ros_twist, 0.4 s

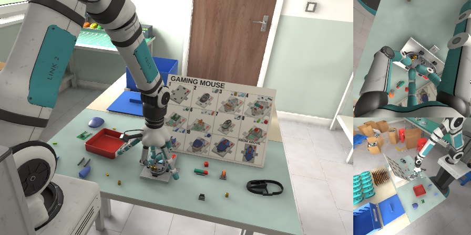R 463 -145 60, 0 0 -100, 96 -28 0, 17, tips 0 -17 133, 113 -37 129, 10 14 133, -10 13 132, -108 -35 133. Base. Camera -242 -345 659, 85 16 -50, 22 -97 7

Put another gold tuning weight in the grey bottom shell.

twist: {linear: {x: -0.145, y: 0.165, z: 0.005}, angular: {x: 0.00, y: -0.01, z: 0.58}}
gripper: {position: 0.022}
thumb: {thumb_x: 0.000, thumb_y: 0.000, thumb_z: 0.000}
index: {index_x: 0.000, index_y: 0.000, index_z: 0.000}
middle: {middle_x: 0.000, middle_y: 0.000, middle_z: 0.000}
ring: {ring_x: 0.000, ring_y: 0.000, ring_z: 0.000}
little: {little_x: 0.000, little_y: 0.000, little_z: 0.000}
cmd_vel: {linear: {x: 0.000, y: 0.000}, angular: {z: 0.000}}
